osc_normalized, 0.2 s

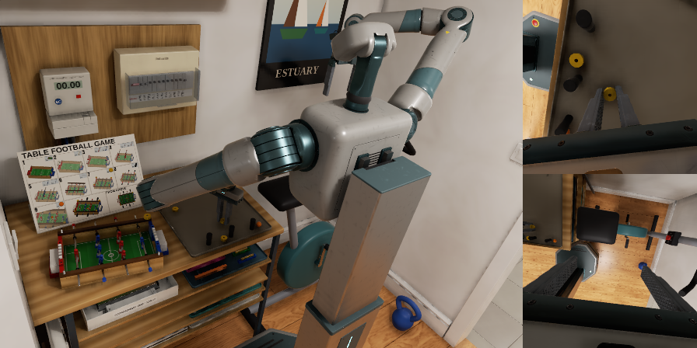R 462 -389 1376, 0 0 -100, 0 -100 0, 128. L 459 105 875, 1 0 -100, 90 44 1, 24. Base. Camera -569 806 1903, 65 -54 -53, -57 -81 14

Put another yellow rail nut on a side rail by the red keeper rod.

[0.000, 0.000, 0.000, 0.000, 0.000, 0.000, -1.00, 0.055, 0.221, 0.127, -0.007, 0.010, 0.403, 0.99, 0.000, 0.000, 0.000]
